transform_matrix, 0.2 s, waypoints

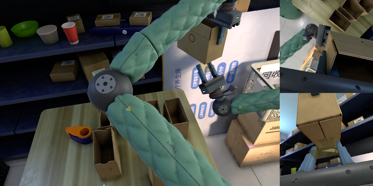R 772 364 440, 52 44 73, 64 -77 1, 48. L 737 333 578, 0 0 -100, 77 64 0, 2. Camera 25 492 979, 70 17 -69, 15 -99 -9
right matrix: -0.562 0.639 0.524 0.772 -0.462 -0.769 0.442 0.364 0.686 0.006 0.728 0.440; gripper: 0.048
left matrix: -0.638 0.770 0.004 0.737 0.770 0.638 -0.002 0.333 -0.004 0.002 -1.000 0.578; gripper: 0.002

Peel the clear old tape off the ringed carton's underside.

right matrix: -0.545 0.640 0.541 0.788 -0.447 -0.768 0.459 0.377 0.709 0.008 0.705 0.404; gripper: 0.038
left matrix: -0.638 0.770 0.002 0.737 0.770 0.638 -0.001 0.334 -0.002 0.001 -1.000 0.578; gripper: 0.000
